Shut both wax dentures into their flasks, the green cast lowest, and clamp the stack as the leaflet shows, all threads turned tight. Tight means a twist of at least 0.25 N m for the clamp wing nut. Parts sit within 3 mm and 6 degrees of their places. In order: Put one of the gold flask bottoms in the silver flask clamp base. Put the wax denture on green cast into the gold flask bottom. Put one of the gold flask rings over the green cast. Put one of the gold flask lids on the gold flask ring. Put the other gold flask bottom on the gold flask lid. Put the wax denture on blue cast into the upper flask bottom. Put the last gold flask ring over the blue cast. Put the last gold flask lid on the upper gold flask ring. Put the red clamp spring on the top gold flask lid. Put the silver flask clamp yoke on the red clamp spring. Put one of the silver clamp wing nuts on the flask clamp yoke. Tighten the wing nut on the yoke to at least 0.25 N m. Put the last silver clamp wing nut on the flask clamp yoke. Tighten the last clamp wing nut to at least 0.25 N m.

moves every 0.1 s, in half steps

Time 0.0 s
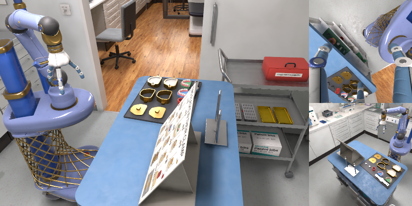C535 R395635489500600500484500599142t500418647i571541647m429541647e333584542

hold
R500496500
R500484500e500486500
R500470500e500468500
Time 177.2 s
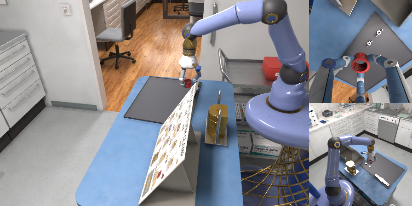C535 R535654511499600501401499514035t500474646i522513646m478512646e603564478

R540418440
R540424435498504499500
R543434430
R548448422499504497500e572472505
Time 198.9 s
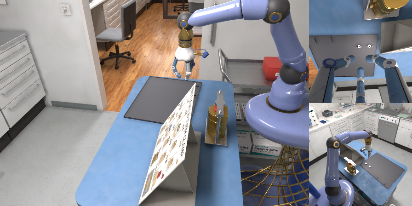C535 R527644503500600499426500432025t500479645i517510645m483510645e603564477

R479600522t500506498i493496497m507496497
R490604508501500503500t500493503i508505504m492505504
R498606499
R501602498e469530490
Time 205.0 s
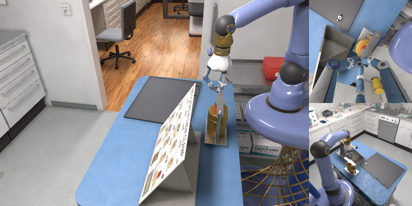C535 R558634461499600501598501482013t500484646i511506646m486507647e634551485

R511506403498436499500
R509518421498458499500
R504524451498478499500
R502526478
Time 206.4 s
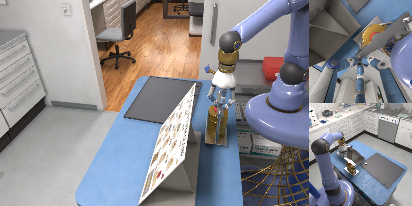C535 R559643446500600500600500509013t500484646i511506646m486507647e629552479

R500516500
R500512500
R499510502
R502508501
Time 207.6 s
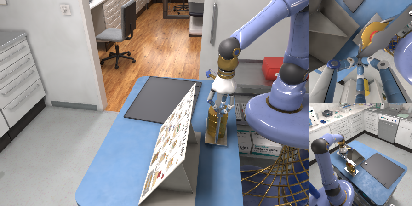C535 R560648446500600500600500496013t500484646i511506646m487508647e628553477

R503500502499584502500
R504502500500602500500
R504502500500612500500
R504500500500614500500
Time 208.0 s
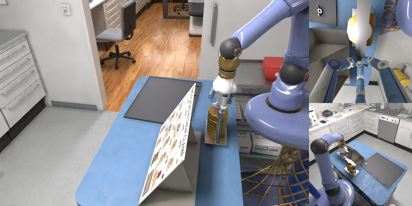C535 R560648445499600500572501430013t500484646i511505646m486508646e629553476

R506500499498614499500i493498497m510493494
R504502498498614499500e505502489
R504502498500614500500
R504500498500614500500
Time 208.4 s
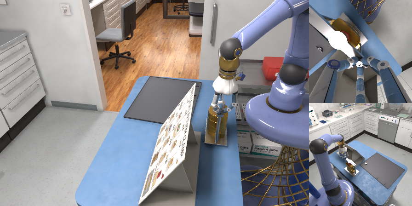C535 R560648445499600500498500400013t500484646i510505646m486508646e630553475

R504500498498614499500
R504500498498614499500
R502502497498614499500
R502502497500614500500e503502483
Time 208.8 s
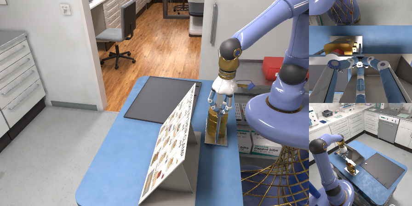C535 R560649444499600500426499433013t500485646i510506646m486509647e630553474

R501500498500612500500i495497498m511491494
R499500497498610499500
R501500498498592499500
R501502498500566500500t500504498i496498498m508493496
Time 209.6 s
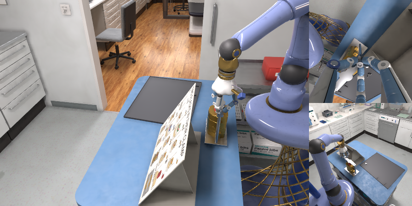C535 R559649444499600500400499508016t500484645i511507647m484511647e630554470

Rt500497500i502501500m499500499
Rt500494500i506504500m496502499
Rt500492501i510506500m492503500
Rm492503500
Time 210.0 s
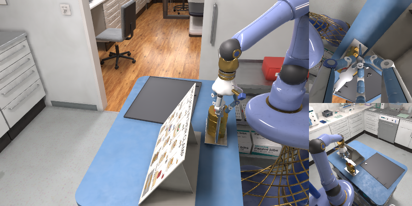C535 R560649444499600500400499508030t500477646i518511647m478513647e630554470

Rt500496501m497501500
hold
hold
R501498503t500497500i503501500m499501500
R501492506t500491500i507504500m494504500
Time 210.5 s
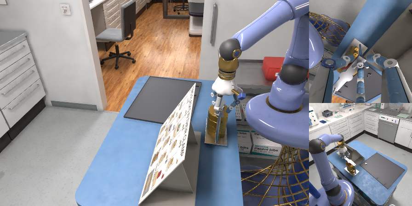C535 R560649444499600500400499508038t500473647i523514647m476514647e630554470

R500486507
R501488506
Rm498501500
hold
hold
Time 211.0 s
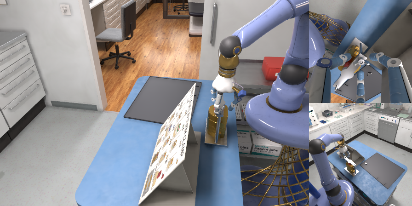C535 R560647445499600500400499508052t500466647i529517647m471517647e631553472

R508496517
R512492533
R491492541
R464498532
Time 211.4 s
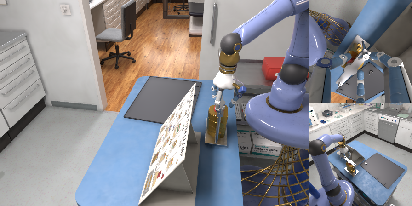C535 R561646450499600500400499508054t500466647i533516647m471517647e632552475

R463500496
R480500457i495501499
R494498433i499500499e489514458
R501500434
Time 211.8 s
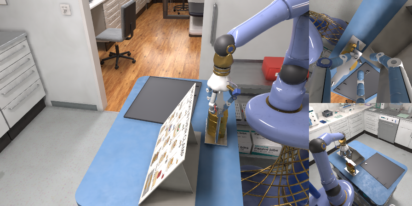C535 R555646445500600500400500508052t500466647i529517646m471517647e628555468

R523502467
R547502508t500501500
R563498532
R557500533
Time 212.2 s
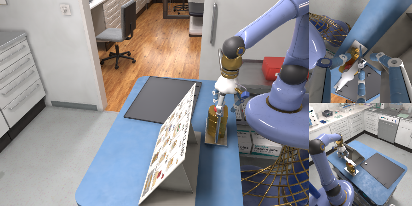C535 R563646443499600500400499508052t500466647i529517646m473520647e633553473

R517500534
R471500539m499497500
R444500541m500499500
R444500534
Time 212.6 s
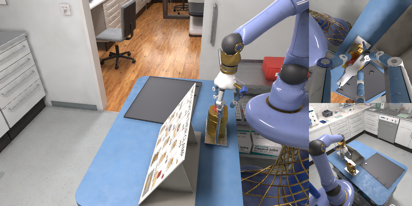C535 R561646450500600500400500508052t500466647i532512646m470517647e633552475

R459498498500502500500i498504501
R477500458i496503501
R493500432i498501500
R501500434
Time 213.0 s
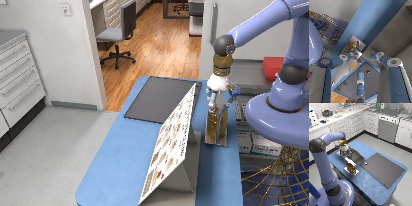C535 R555646444500600500400500508052t500466647i529517647m470517647e628555468

R522500469
R548500506
R564500530
R557500533i501500500
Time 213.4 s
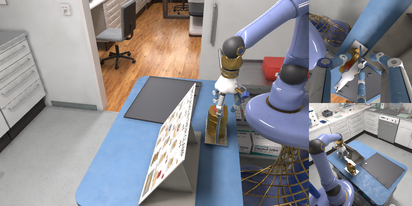C535 R563646443499600500400499508052t500466647i529517646m472520647e633553473

R517500534
R471500539
R444500541
R442500533e471512463
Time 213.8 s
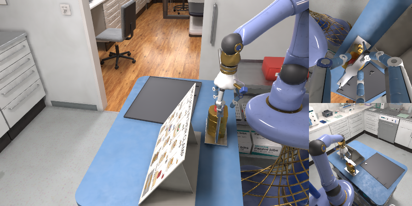C535 R561646450500600500400500508053t500466647i532512646m470517647e633552475

R460498496i498503501
R480500457i496503500
R493500432i498501500
R498500435
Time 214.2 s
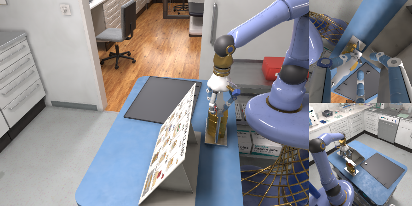C535 R555646444500600500400500508052t500466647i530517647m470517647e629555467

R522500469
R547500508
R564500530
R557500533
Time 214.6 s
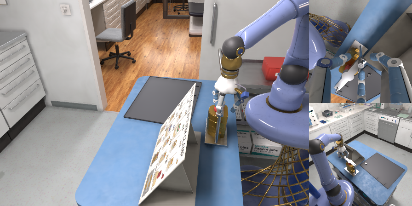C535 R563646443499600500400499508052t500466647i529517647m472520647e633553472

R517500534
R470498538
R444500541
R444500534
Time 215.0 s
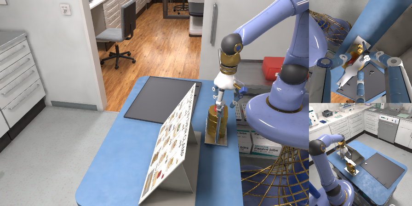C535 R561646450500600500400500508053t500466647i532513647m470517647e633552474

R461500499i498503500
R480500457i496503500
R493500432
R499500436i499501500e497512463
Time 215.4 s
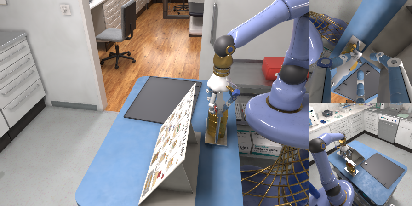C535 R555646444500600500400500508052t500466647i529517647m470517647e628555468

R523500467
R549500504
R564500530
R560500532
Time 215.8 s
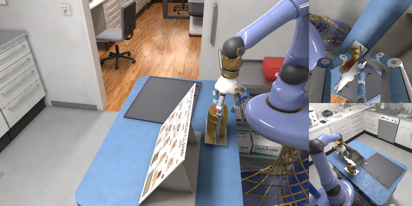C535 R561646442499600500400499508052t500466647i529517647m472520647e634553472

R540500520
hold
hold
hold
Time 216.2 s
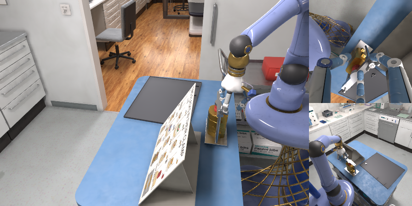C535 R568646445499600500400499508052t500466647i529517647m470517647e636551477

R476498516
R454498533
R441500541
R444500534i500501500
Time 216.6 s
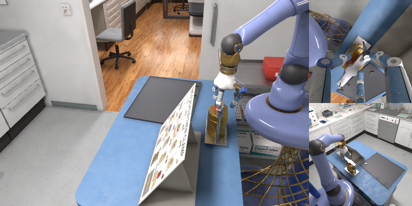C535 R561646450500600500400500508052t500466647i532513647m470517647e633552474

R459500498i498503500
R480500457i496503500
R495500431i498501500
R502500436i499500500
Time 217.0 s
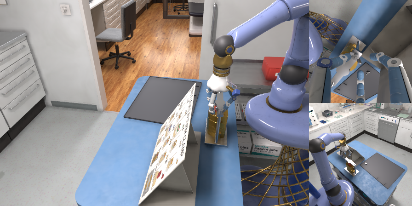C535 R555646444500600500400500508052t500466647i529517647m470517647e628555467

R522500469
R548500506
R562500529
R557500533
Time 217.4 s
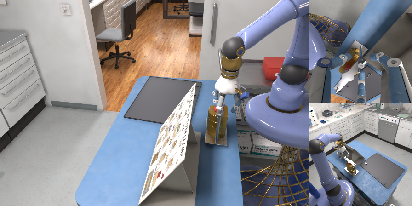C535 R563646443499600500400499508052t500466647i529517647m472520647e633553472

R516500536
R471498539
R445500539
R444500534e471514463
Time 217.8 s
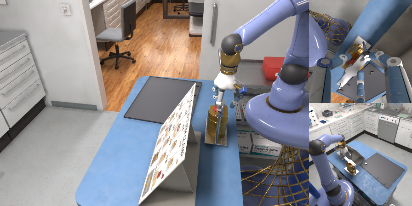C535 R561646450500600500400500508052t500466647i531512646m470517647e633552474

R459500498i499504500
R480500457i497504500
R493500432
R499500436
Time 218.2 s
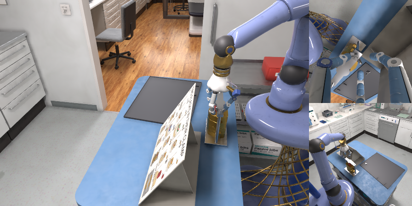C535 R555646444500600500400500508052t500466647i530517647m470517647e629555466

R522500469
R548500506
R564500530
R557500533
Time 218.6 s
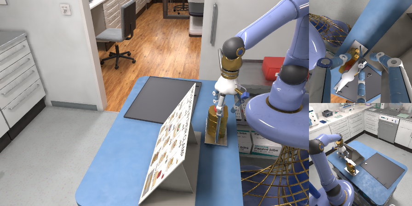C535 R563647443499600500400499508053t500466647i530517647m472520647e634553472

R517500534
R470498538
R443500540
R444500534
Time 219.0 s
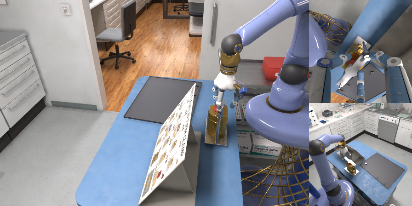C535 R561647450500600500400500508052t500466647i532513647m470517647e633553474

R461500499i498503500
R480500457i496503500
R493500432e491514457
R499500436i499501500
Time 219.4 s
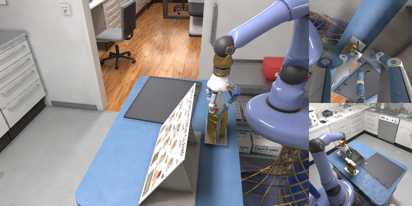C535 R555647444500600500400500508052t500466647i529517647m470517647e629555466

R523500467
R548500506
R562500529
R560500532500498500500t500503500i497498500m502497500
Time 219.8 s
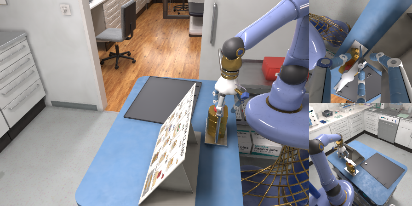C535 R563647443499600500400499508052t500466647i529517647m472520647e634553471

R524500522501490498500t500509500i492495500m499497500
R485500512501482498500t500508500i494496500m501498500
R474504505501478498500t500504499i494496498m506496498
R485504502500478500500t500502500i498499500m502498500
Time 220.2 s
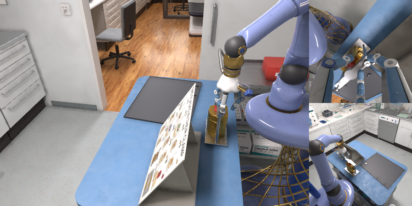C535 R564647446500600500400500497040t500474647i523513647m473516647e634552473

R493502503500486500500t500505500i496498500m506496500
R493502500500494500500m503498501
Ri497498500m504498500
R497500501m504497500
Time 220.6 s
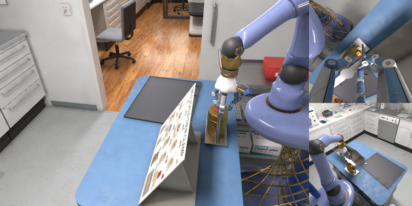C535 R562648446500600500400500491031t500478647i520511647m477513647e633553472

Rt500502499i497498499m503498499
Rt500505498i493496497m506496497
Rt500499500i501500500m502499500
R500498500t500498501i502501501
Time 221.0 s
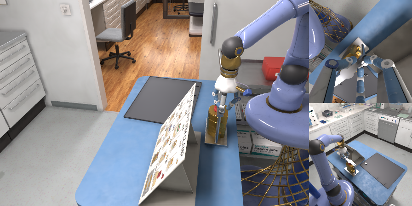C535 R562648446500600500400500491022t500481645i516509645m482510645e633553472

R500500500500504500500
R500502496500526500500
R500504493500552500500
R497502489500578500500e503504480
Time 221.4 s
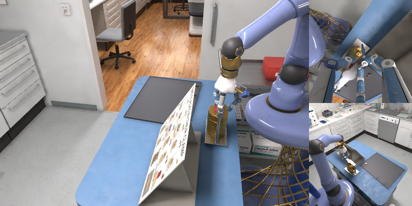C535 R562648445500600500400500509027t500479647i519510647m481511647e633553471

R496502491500596500500e504506474
R496500491500604500500e504506474
R494500494500606500500i500502500e503506476
R493500493499606502500i499502500e502508473
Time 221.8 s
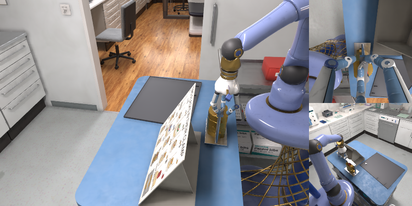C535 R561648443500600500431500572028t500479647i519509647m481512647e634554466

R491500495499608502500i499503500m502498500
R492500497500606500500m502498499
R491500499500606500500m502497499
R490500501500606500500i498504500
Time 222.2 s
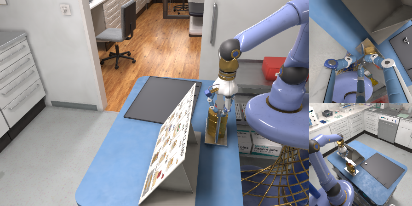C535 R559648442500600500501500600028t500479647i520508646m481512647e634556460

R491500504500606500500m502496499e506518459
R491500506500608500500e507520455
R494500506500604500500i498507501m503493498e508520456
R496500507500586500500i497511501m504491498
